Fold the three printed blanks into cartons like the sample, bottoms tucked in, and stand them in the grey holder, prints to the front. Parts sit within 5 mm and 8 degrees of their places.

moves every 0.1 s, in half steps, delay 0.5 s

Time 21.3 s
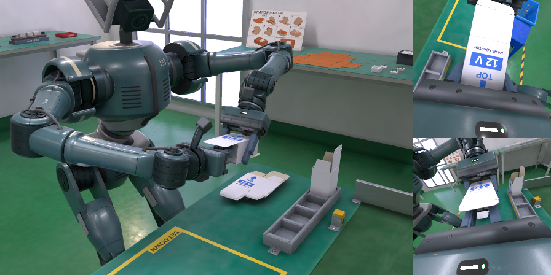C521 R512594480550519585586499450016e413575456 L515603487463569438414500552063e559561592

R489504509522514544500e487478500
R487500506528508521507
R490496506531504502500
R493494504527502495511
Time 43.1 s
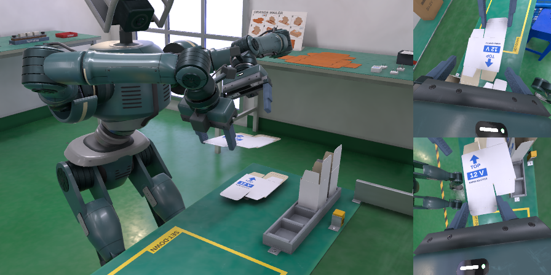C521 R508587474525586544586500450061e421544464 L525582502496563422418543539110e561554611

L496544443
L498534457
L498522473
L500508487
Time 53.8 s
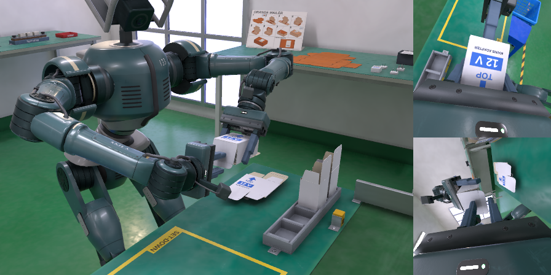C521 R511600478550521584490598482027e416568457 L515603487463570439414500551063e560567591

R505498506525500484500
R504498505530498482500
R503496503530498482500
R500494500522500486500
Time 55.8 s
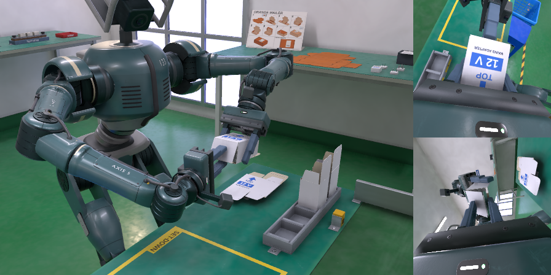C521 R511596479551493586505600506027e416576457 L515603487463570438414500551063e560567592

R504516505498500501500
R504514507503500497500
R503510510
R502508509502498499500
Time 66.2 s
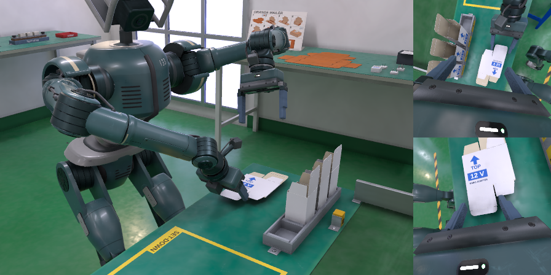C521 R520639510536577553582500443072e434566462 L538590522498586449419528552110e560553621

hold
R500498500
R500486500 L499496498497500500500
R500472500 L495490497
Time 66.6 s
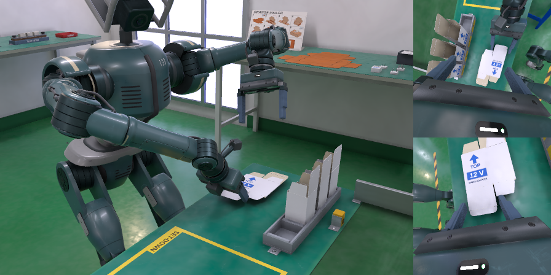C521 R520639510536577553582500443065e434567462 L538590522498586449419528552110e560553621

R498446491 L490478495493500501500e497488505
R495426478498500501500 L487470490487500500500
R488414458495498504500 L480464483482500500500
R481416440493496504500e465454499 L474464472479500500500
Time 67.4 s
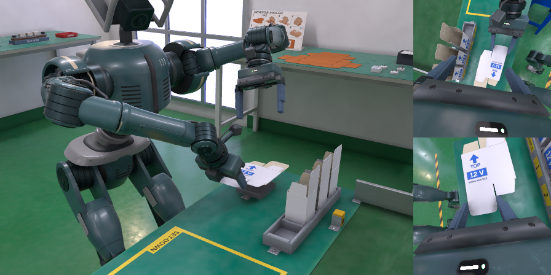C521 R518621504535579551583500444061e430558461 L534583519497580439419534548110e560551622

R479416429491496505500 L481502459484500500500
R478422432492496507500 L485504468490500501500
R483440446494496505500 L492502478493500501500
R491460465495498504500e503480510 L494502487494500500500
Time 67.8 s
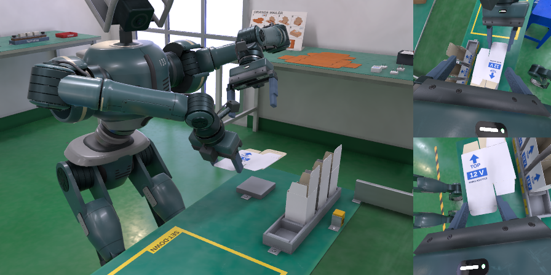C521 R513603488530583548585500447061e423550462 L528581508496569427419540542110e560551617

R497482484 L498500494497500500500
R499494496
hold
hold
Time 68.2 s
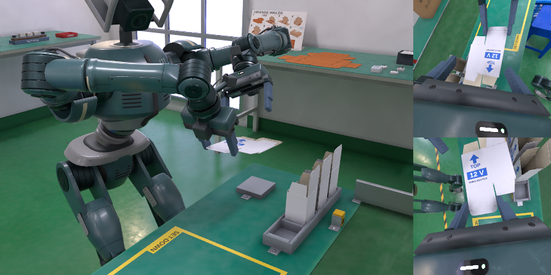C521 R509589476526586544586500450061e421545463 L525582502496564423419543540110e561552612

hold
hold
hold
L499510490498500501500e499498493
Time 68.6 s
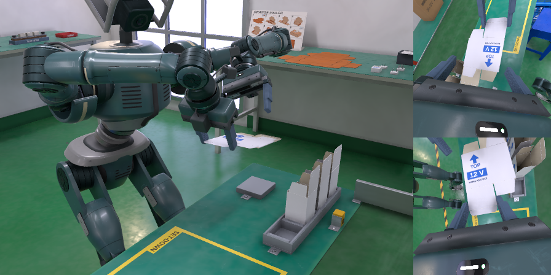C521 R509587474525587543586500450061e421543464 L525582501496563422419543539110e561553611

L500522476
L499538456497500500500
L497548442
L496550437
L497544444
L497534460
L499520474
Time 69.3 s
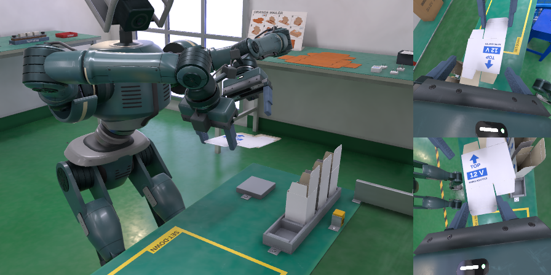C521 R509587474525587543586500450061e421543464 L525585498496562422419543539110e561554607

L500510487
hold
hold
L500498500500500500488
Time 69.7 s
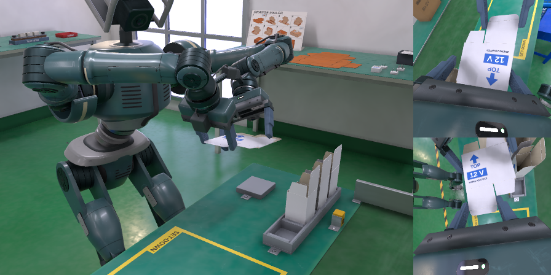C521 R509587474525587543586500450061e421543464 L524595486495562421419543539110e560558596

hold
hold
hold
L498502501503502503500
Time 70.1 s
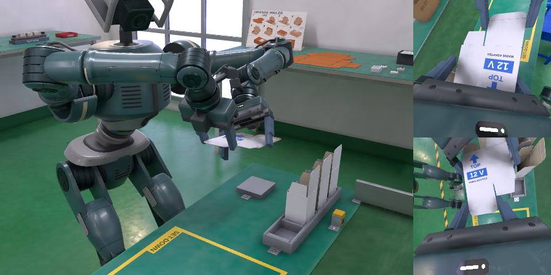C521 R509587474525587543586500450061e421543464 L524597483496561421419544538110e559559594

L496508501507504515500
L493516501514506525500
L489518502518506530500
L485516505518506527494e500512494
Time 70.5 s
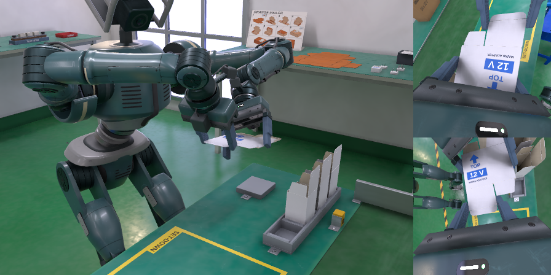C521 R509587474525587543586500450061e421543464 L524596483496561421419544538099e559559594

L482514507516506525500e500514494
L481512508514506525487e500516494
L482510507511506522500
R498500501500498500500 L485508507510504518492
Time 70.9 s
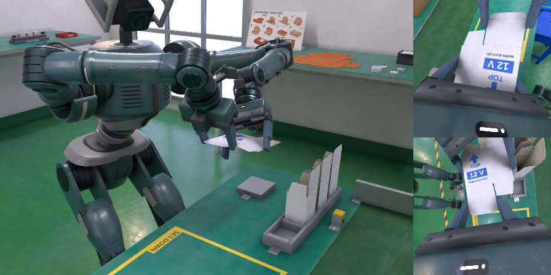C521 R509587474525587543586500449061e421543464 L523599483483567427415527544098e560561593

L485506507508502512500
L488504508507502508492
L490504506503502503500
L493502504499500498500
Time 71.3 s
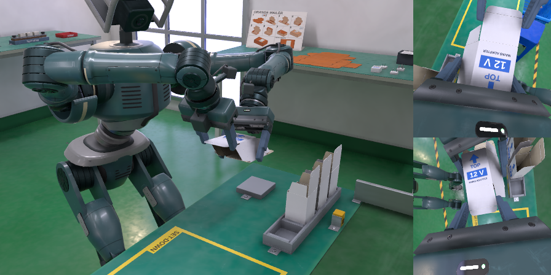C521 R509587474526587543586500449061e421543464 L519602485469569435414508550085e560564592

hold
L498500501
hold
L500500500500500500491
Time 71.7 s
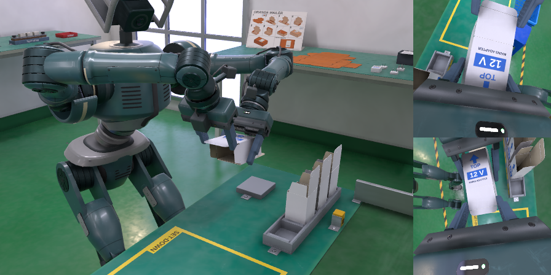C521 R509587474525587543586500450061e421543464 L516603486462570439414499552069e560566592

hold
hold
hold
hold
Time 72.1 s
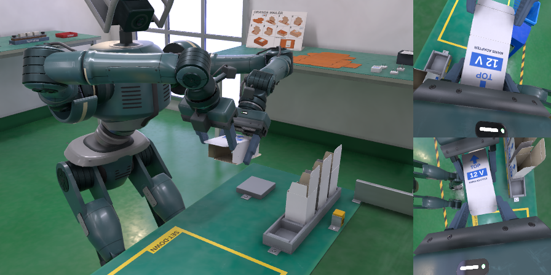C521 R509587474525587543587500450061e421544464 L516603487463570438414500551069e560566592

L500500500500500500497
hold
hold
R500500500500500500519
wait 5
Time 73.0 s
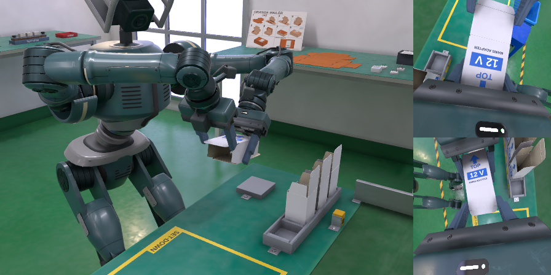C521 R509587474525587543587500450061e421544464 L516603487463570438414500551063e560566592

R501502502505500496500
R504506505513500491500
R505512509527500485500
R508516512540500476500
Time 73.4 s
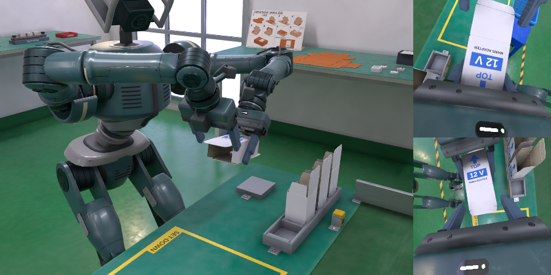C521 R509587474525587543587500450080e421544464 L516603487463570438414500551063e560566592

R507518515549500471500
R506516513549500471500
R508514512549500471500e484570485
R508514512551500470500e488572489
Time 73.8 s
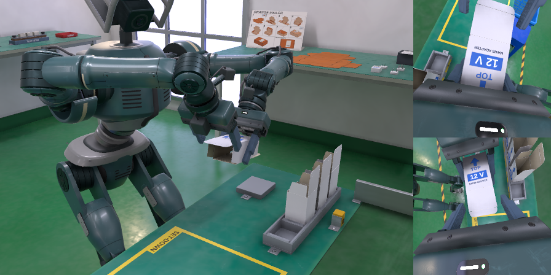C521 R510588476532577555587500450080e419548462 L516603487463570438414500551063e560566592

R506514510544500475470
R504510507534500481500
R501504504521500487460
R501502502508500493460
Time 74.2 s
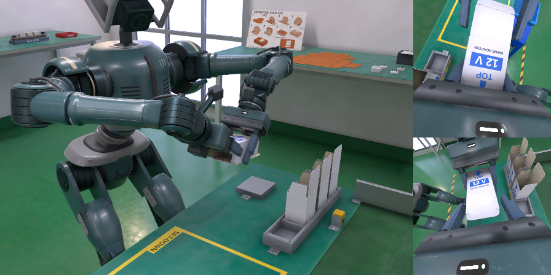C521 R511591478544549575587499450080e415563457 L516603487463570438414500551063e560565592

R500500500502500499460
R500500500500500500460
R500500500500500500460
R500500500500500500490
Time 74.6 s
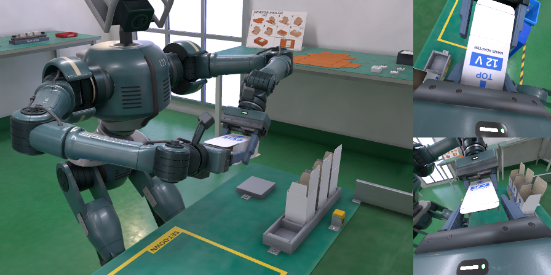C521 R512593479549521584586499450080e414575456 L516603487463570439414500551063e560566592

R500500500500500500463
hold
hold
hold
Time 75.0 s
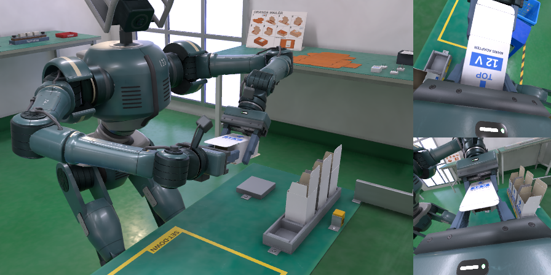C521 R512594479550520584586499450046e414575456 L516603487463570439414500551063e560566592

hold
hold
hold
hold
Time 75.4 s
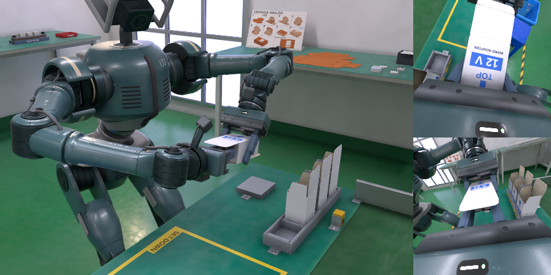C521 R512593479550520584586499450025e414575456 L516603487463570438414500551063e560566592

R500502503503504521500
R500506506507514554500
R494508508515516564500
R487504509524514543500
R487502506527508519508 L500500500
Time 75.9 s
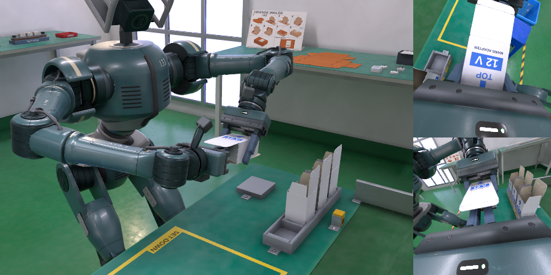C521 R512594479550520584586500449009e414575456 L516603487463570438414500551063e560566592

R491496505531504502500e492518499
R494494505527502495514e496520498
R495494504519500492500
R495492504508500488507
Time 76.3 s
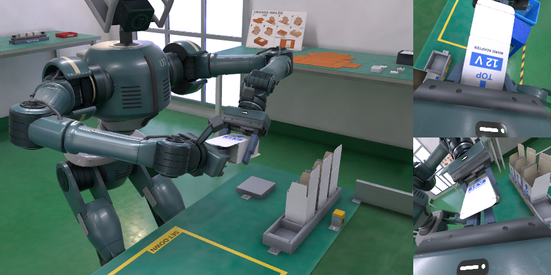C521 R511595481548529583575534444009e412570456 L516603487463570438414500551063e560566592

R495492504498498483500
R494492505489496481504
R494492505482496482500
R497488505481498493500
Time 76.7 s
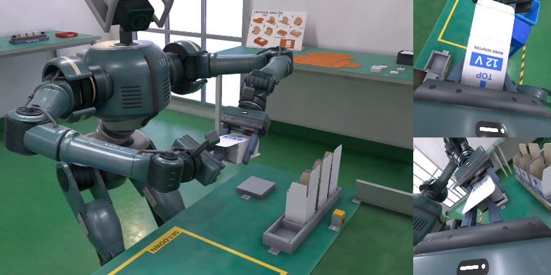C521 R509594482550512586575544450024e411575456 L516603487463570439414500551063e560566592

R500486503488502510500
R503486503502506530500
R504484502518510548500
R507486499531514561500
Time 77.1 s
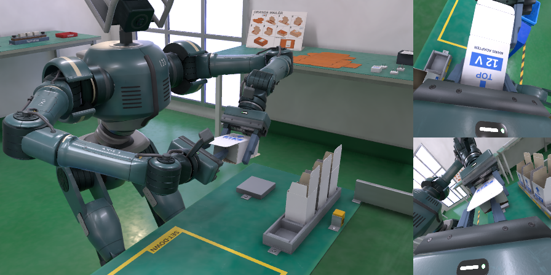C521 R508592483550513586581528449035e409575456 L516603487463570438414500551063e560565592

R509488495542516567500e515474503
R510494494551516569500e518482503
R512498492556514568500e518494503
R512504490560512564492e524510500
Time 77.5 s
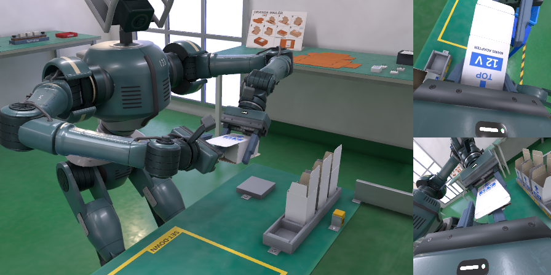C521 R508589484549521584571546447035e409570456 L516603487463570438414500551063e560565592

R512510487563508562500e523520502
R510518487553504544500e520530502
R503526492533502517500e516532500
R498528494517500498500
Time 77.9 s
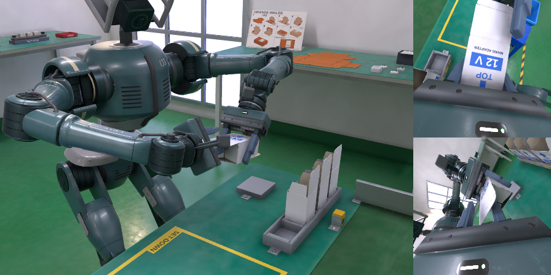C521 R510587482550515586532588466035e412566457 L516603487463570438414500551063e560565592

R495524494512500492500
R495524491
R492522488496500501500
R494520490484500509500
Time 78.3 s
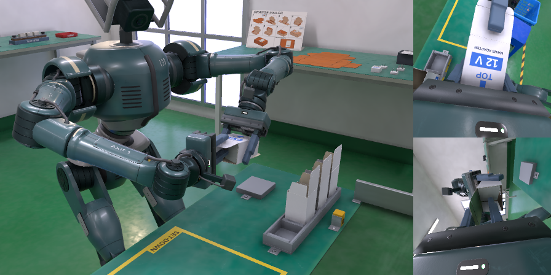C521 R512592480550497586502600503027e416572457 L516603487463570439414500551063e560566592

R496518493470500518500
R499514496464500520500
R500508500466502519500
R500506503475500514500
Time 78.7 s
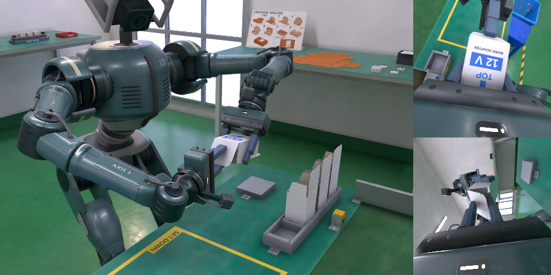C521 R511596478550493586504600505027e417576457 L516603487463570439414500551063e560565592

hold
hold
hold
hold
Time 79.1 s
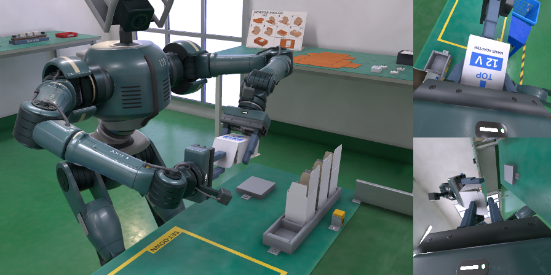C521 R510599477550519585491598483027e416568457 L516603487463570438414500551063e560565592

hold
hold
hold
R504500505504502499500
R507500508507502496500
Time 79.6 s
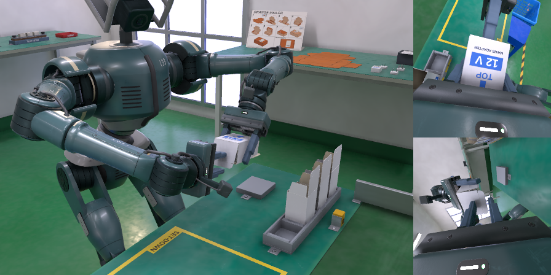C521 R510599477549525584489597478027e416566457 L516603487463570438414500551063e560565592

R508498509510500494500
R507494508512500492500
R505496509515500493500
R504498507516500491500
R504500507521500487500e508528501
R504498505525500484500e507534502
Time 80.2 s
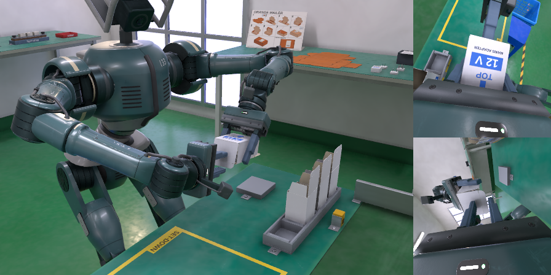C521 R512599478550520584491598482027e416568457 L516603487463570438414500551063e560565592

R502498506530500482500
R503496503531500481500
R499492498522500486500
R497492497510500494500
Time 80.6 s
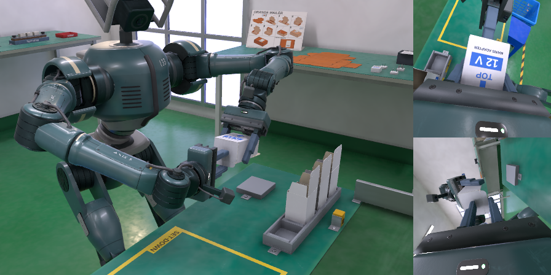C521 R512599480551503586499600497028e417573457 L516603487463569438414500551063e560565592

R496492495498500501500
R496492495490500506500
R498492494490500506500
R499492496
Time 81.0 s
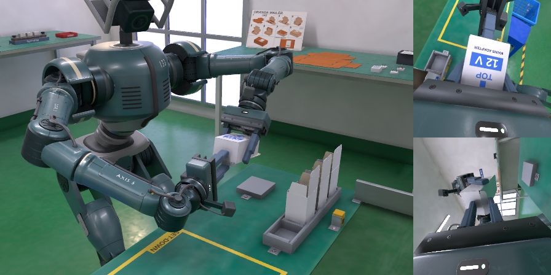C521 R513599480550482585510598515027e419582458 L516603487463569438414500551063e560566592

R499494498497500503500
R500492500494500502500
R501494502491500505500
R503500503491500505500
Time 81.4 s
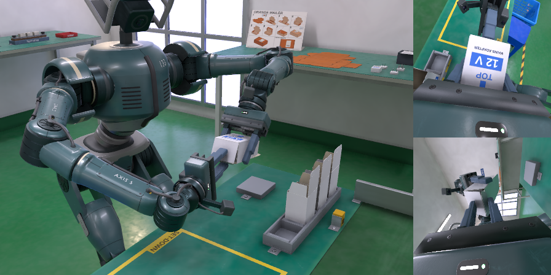C521 R512596479550487585508599511027e418579457 L516603487463569438414500551063e560566592

R501502504494500505500
R502504506495500504497
R502506506488500508509
R502510506479498513500
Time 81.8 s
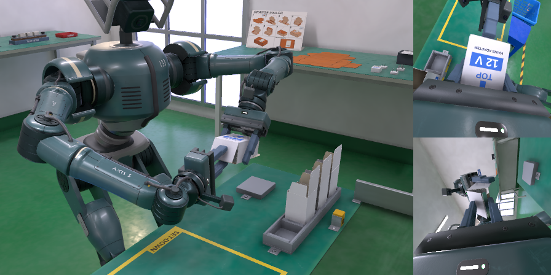C521 R512595479551492586505600507027e417577457 L516603487463570438414500551063e560566592

R502514506475498514500e504460502
R503512503478500511500
R501514502
R503516503498500501500
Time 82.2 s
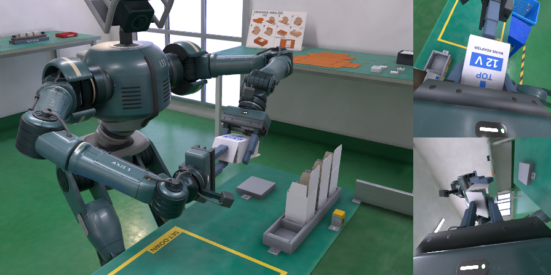C521 R512596479551501586500600499028e416575457 L516603487463570438414500551063e560566592

R502512506503500500500
R504508507504500499500
R504506507
hold
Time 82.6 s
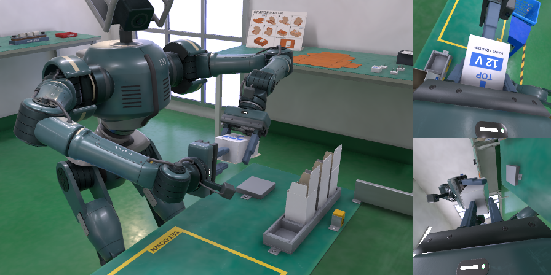C521 R512598480551514585494599487027e417569457 L516603487463570439414500551063e560565592

R499502498495500504500
R493502492491500505500
R490500485487500509500
R489496481484500509500
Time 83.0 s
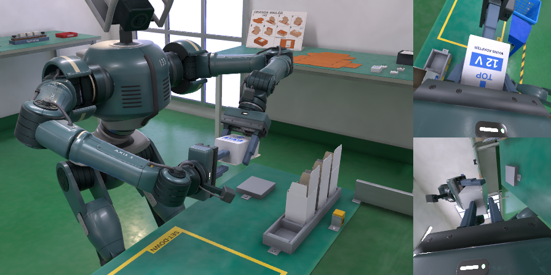C521 R513600480551512585495599490027e417571457 L516604487463570439414500551063e560565592

R493496485487500506500
hold
hold
hold
